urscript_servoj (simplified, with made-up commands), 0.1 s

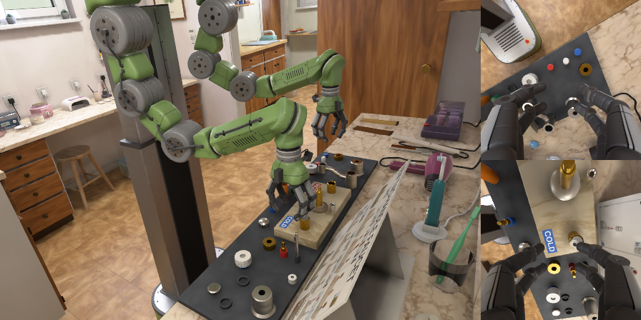R joints -11 1 29 81 122 145 144, 492 -116 102, 0 0 -100, 98 -18 0, 49, tips 18 -33 146, 18 32 146, -18 31 146, -18 -31 147. L joints 17 -26 72 63 127 139 -11, 438 308 142, 1 0 -100, 51 86 0, 46, tips 19 31 147, 18 -31 147, -18 -30 147, -18 30 147. Torso joints 786. Base. Camera 816 -739 593, -54 72 -43, 82 56 -10
right: servoj([-0.1976, 0.0261, 0.4980, 1.4223, 2.1356, 2.5247, 2.5177])
right: rq_move(156)
right: set_thumb([0.018, -0.033, 0.146])
right: set_index([0.018, 0.032, 0.146])
right: set_middle([-0.018, 0.031, 0.146])
right: set_ring([-0.018, -0.031, 0.147])
left: servoj([0.3024, -0.4622, 1.2653, 1.0933, 2.2189, 2.4221, -0.1905])
left: rq_move(162)
left: set_thumb([0.019, 0.031, 0.147])
left: set_index([0.018, -0.031, 0.147])
left: set_middle([-0.018, -0.030, 0.147])
left: set_ring([-0.018, 0.030, 0.147])
set_torso([0.786])
set_base([0.000, 0.000, 0.0000])

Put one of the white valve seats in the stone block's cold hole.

right: servoj([-0.2014, 0.0221, 0.4791, 1.4313, 2.1530, 2.5034, 2.5381])
right: rq_move(154)
right: set_index([0.018, 0.033, 0.147])
right: set_middle([-0.018, 0.033, 0.146])
right: set_ring([-0.018, -0.032, 0.147])
left: servoj([0.3019, -0.4593, 1.2633, 1.0914, 2.2195, 2.4210, -0.1892])
left: set_index([0.018, -0.032, 0.147])
left: set_middle([-0.018, -0.031, 0.147])
left: set_ring([-0.018, 0.031, 0.147])
